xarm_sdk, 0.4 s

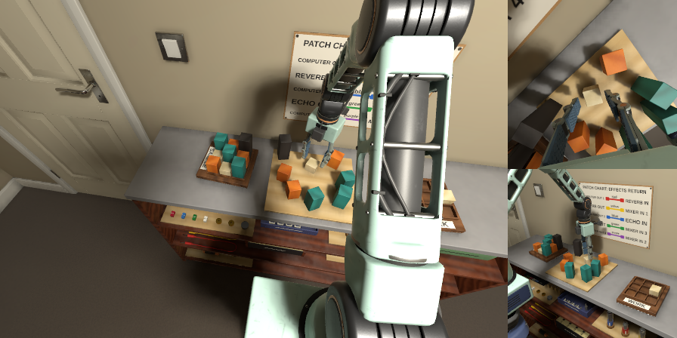R 550 23 912, -1 0 -100, -44 -90 1, 58. Base. Camera -7 147 1569, 58 10 -81, 16 -99 0
arm.set_servo_cartesian([550.4, 23.3, 912.0, 179.6, 0.4, -26.3])
arm.set_gripper_position(356)
base.move(0.0, 0.0, 0.0)

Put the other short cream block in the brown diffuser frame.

arm.set_servo_cartesian([549.7, 23.3, 884.5, 179.9, 0.0, -26.3])
